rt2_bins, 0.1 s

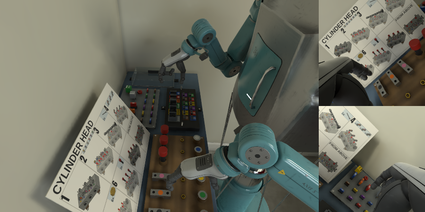R 381 -135 212, 0 0 -100, 100 0 0, 44, tips 15 6 124, 15 86 125, 6 43 75. L 306 274 147, -2 0 -100, -100 0 2, 96, tips 15 12 123, 21 -106 124, 4 -106 125. Base. Camera 374 547 647, 6 -76 -64, -100 -8 0

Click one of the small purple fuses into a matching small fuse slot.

0 123 114 118 128 128 128 186 128 131 128 128 124 128 128 128 128 128 128 128 128 128 128 0 128 128 128 128 128 128 128 128 128 128 128 128
